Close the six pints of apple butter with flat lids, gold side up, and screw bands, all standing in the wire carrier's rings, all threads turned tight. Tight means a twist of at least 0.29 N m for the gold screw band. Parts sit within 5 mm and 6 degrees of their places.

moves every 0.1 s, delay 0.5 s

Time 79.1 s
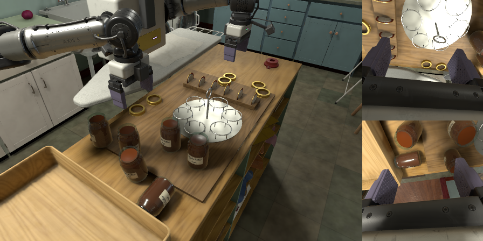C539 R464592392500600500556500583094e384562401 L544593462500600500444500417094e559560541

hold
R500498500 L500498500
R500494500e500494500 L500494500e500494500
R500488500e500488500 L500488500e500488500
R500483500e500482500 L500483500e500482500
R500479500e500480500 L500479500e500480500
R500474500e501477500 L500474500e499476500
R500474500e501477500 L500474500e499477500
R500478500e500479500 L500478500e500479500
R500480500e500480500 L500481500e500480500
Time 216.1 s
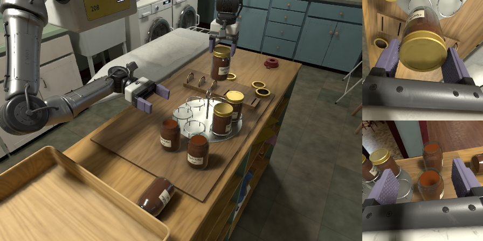C539 R478616420582516445445500417087e391600381 L536600476500600501406500534069e546548557

L500518499500490500500
L500510499500494500500
hold
L500500500500499500500
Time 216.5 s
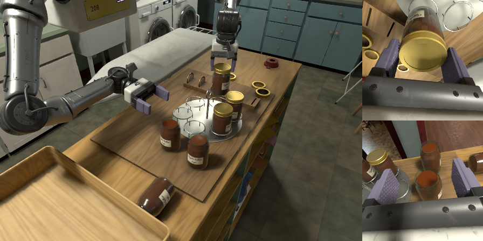C539 R478616420582516445444500417087e391600381 L537619477500600501400500508069e544558557

L500498500
hold
hold
hold
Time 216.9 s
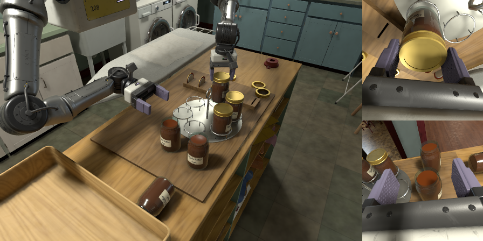C539 R478616420582516445444500417087e391600381 L537625477500600501400501497069e543561556

L501497500
L501496500
L501496500
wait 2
L500500500
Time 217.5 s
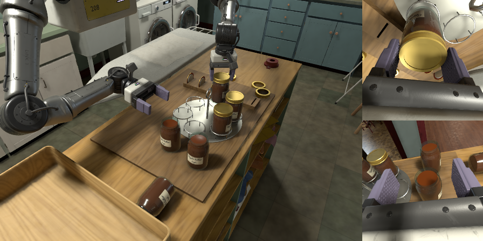C539 R478616420582516445444500417087e391600381 L537625477500600501400500497069e543561556

L500504500
L500510500
L500514499
L500516499
L500514500
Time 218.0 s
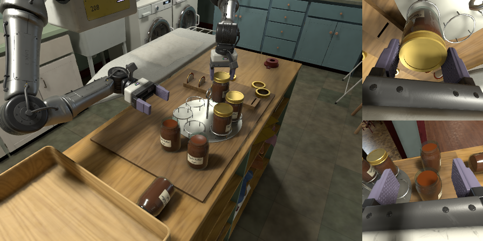C539 R478616420582516445444500417087e391600381 L537624477500600501400500497069e543561556

L500509501
L501504500
hold
hold
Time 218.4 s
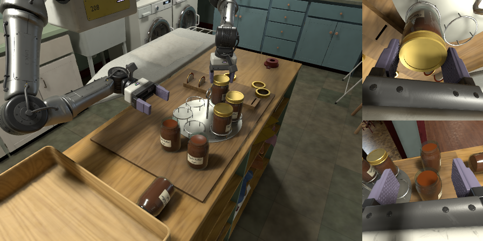C539 R478616420582516445444500417087e391600381 L537630477500600501400500497069e542564555

hold
hold
hold
L500500500
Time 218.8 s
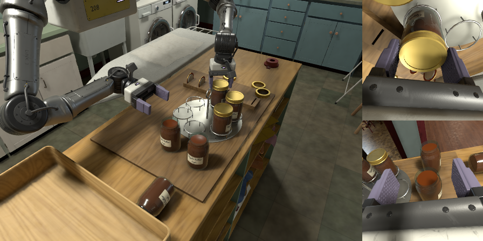C539 R478616420582516445444500417087e391600381 L537634477500600501400500497069e542565555

hold
hold
L500500500500500500510
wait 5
L500497501
